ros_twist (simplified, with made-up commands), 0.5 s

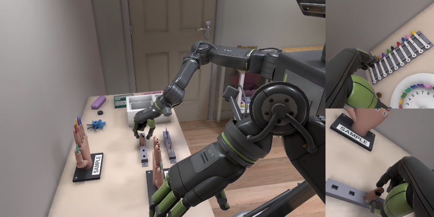R 563 -227 65, 12 0 -99, 98 -16 12, 15, tips 15 26 124, 15 67 126, 6 44 74, -10 41 65, -22 39 59. L 495 297 270, 0 0 -100, -100 0 0, 96, tips 15 12 123, 21 -106 124, 4 -106 125, -13 -107 122, -28 -104 102. Base. Camera 569 554 609, -10 -87 -47, -99 13 -3

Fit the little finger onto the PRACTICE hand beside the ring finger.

right_twist: {linear: {x: 0.000, y: 0.000, z: -0.016}, angular: {x: 0.00, y: 0.00, z: 0.00}}
right_gripper: {position: 0.000}
right_thumb: {thumb_x: 0.000, thumb_y: 0.012, thumb_z: 0.000}
right_index: {index_x: 0.003, index_y: -0.015, index_z: 0.000}
right_middle: {middle_x: 0.000, middle_y: 0.000, middle_z: 0.000}
right_ring: {ring_x: 0.000, ring_y: 0.000, ring_z: 0.000}
right_little: {little_x: 0.000, little_y: 0.000, little_z: 0.000}
left_twist: {linear: {x: 0.000, y: 0.000, z: 0.000}, angular: {x: 0.00, y: 0.00, z: 0.00}}
left_gripper: {position: 0.096}
left_thumb: {thumb_x: 0.000, thumb_y: 0.000, thumb_z: 0.000}
left_index: {index_x: 0.000, index_y: 0.000, index_z: 0.000}
left_middle: {middle_x: 0.000, middle_y: 0.000, middle_z: 0.000}
left_ring: {ring_x: 0.000, ring_y: 0.000, ring_z: 0.000}
left_little: {little_x: 0.000, little_y: 0.000, little_z: 0.000}
cmd_vel: {linear: {x: 0.000, y: 0.000}, angular: {z: 0.000}}
